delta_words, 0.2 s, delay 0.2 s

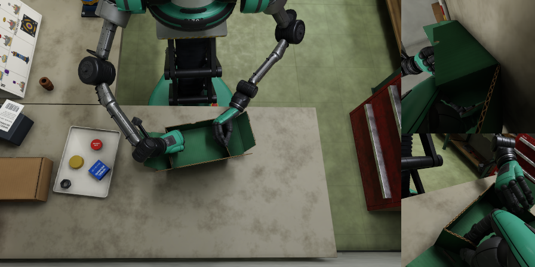R -77 1072 350, -7 99 16, 88 -2 47, 0, tips 15 43 123, 21 54 126, 6 56 127, -11 44 119, -28 49 110. L 122 1058 337, 12 39 -91, 99 0 13, 0, tips 15 -41 124, 24 -53 126, 4 -53 126, -13 -46 120, -27 -49 109. Base. Camera 1111, 3 94 34, 100 -3 0

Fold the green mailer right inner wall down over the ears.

R left 2 down 4 away 1 tipnear 1t506530484i498480491m499486493l500500500 L down 11 away 5 tipaway 1 ccw 1t504467482i495519491m501510495r500499502l500500500 B500500500
